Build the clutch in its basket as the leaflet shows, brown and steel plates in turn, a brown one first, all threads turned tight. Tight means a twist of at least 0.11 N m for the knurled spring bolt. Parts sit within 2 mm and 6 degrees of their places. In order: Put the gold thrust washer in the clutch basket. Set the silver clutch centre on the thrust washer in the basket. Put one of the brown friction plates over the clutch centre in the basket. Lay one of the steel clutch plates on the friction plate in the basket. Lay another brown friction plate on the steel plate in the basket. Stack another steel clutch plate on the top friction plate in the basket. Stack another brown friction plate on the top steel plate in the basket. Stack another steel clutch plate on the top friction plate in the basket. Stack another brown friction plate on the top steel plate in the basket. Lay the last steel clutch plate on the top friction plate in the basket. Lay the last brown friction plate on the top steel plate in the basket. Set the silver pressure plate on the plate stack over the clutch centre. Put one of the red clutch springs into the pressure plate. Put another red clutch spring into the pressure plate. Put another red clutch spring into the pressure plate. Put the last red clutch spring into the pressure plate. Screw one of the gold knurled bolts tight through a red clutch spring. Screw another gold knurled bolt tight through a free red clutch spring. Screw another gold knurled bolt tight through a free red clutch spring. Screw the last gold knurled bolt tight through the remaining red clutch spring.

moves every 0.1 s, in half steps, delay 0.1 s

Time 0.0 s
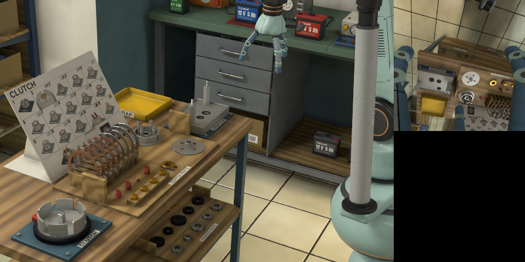C527 R560680730500600500431500428142t500418647i571541647m429541647e621598670

hold
B501501501
B504505504
B507511508
B511517512
B514522516
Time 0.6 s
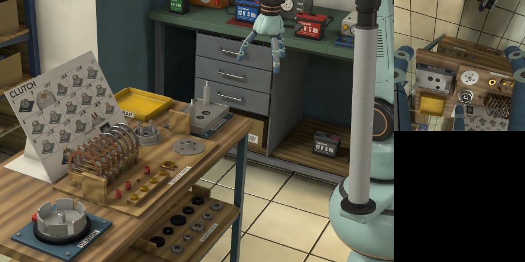C527 R556680729500600500432500427142t500418647i571541647m429541647e615598669

B517526519
B519529521
B521532523
B523535525
